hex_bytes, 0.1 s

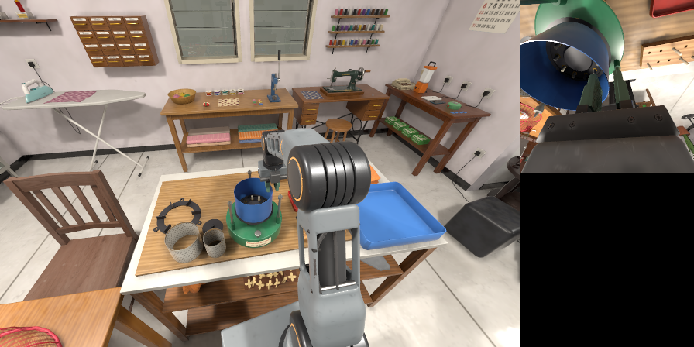R 43 512 536, 0 100 0, 98 0 17, 22. Base. Camera 744, 0 64 76, 100 0 0

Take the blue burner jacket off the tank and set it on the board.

7FE7FA870800800800C3D800800800
